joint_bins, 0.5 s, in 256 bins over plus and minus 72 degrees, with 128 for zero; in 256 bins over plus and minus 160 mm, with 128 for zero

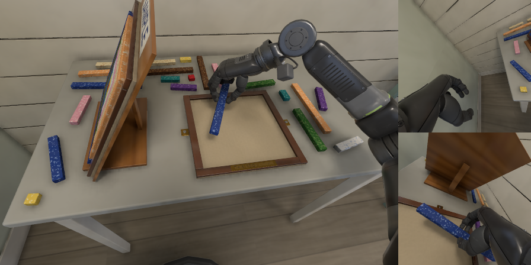R joints 75 55 -48 97 97 -71 -26, 544 -217 874, 4 12 -99, 48 87 13, 18, tips 15 31 124, 23 64 125, 6 64 124, -10 43 56, -22 42 51. L joints 126 95 -61 132 91 -113 55, 311 413 1037, 0 0 -100, -91 -42 0, 34, tips 15 -22 124, 24 -71 125, 6 -71 125, -10 -40 66, -22 -39 60. Torso joints 161. Base. Head -16 41. Camera 171 -23 1232, 59 -21 -78, -27 -96 5

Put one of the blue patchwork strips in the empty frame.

124 118 127 134 138 121 110 10 128 128 128 128 128 128 128 128 128 128 128 128 128 128 128 128 128 128 128 128 128 128 90 128 128 128 128 128 128 128 128 128 128 128 128 128 128 128 128 128 128 128 128 128
